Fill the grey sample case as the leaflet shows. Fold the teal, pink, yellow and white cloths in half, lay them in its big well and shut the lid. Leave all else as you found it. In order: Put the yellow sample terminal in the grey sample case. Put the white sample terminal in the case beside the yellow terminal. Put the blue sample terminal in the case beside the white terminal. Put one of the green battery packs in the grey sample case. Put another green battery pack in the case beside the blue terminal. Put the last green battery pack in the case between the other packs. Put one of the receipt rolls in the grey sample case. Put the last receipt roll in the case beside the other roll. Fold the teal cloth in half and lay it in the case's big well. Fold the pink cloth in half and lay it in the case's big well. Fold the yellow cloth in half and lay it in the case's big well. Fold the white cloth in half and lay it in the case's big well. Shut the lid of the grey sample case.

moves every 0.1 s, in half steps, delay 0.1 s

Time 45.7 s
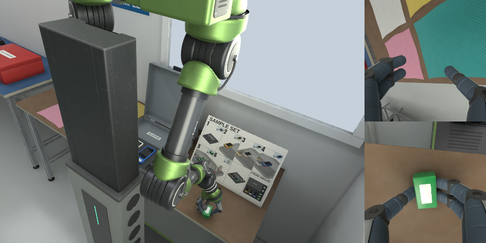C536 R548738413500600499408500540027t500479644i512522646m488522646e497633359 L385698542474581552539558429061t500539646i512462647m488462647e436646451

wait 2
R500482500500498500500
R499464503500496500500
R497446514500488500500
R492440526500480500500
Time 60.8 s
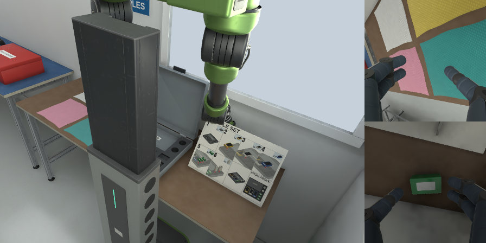C536 R583732526503600495405504531070t500456646i512543646m488542646e545635461 L396698560474581553539559429061t500539646i512462647m488462647e448645469

R501528497503500505500
hold
R500512496
hold
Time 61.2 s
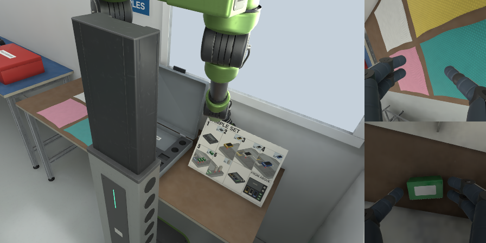C536 R583737526501600496405502531070t500456646i512543646m488542646e547632466 L396698560474581553539559429061t500539646i512462647m488462647e448645469

hold
hold
R500502493t500501500i500499500m500499500
R499502491t500505499i500496500m500496500
Rt500503500
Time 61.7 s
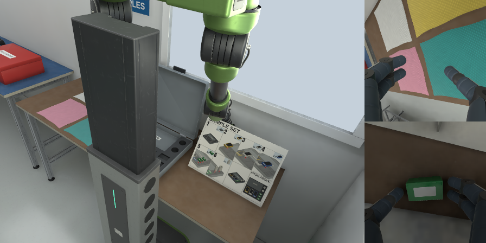C536 R583737527500600496405502531070t500456646i512543646m488542646e547632466 L396698560474581553539559429061t500539646i512462647m488462647e448645469

Rt500510500i500489500m500489500
Rt500507500i500495500m500495500
Rt500517497i500488499m500488499
Rt500499500i500495500m500500501
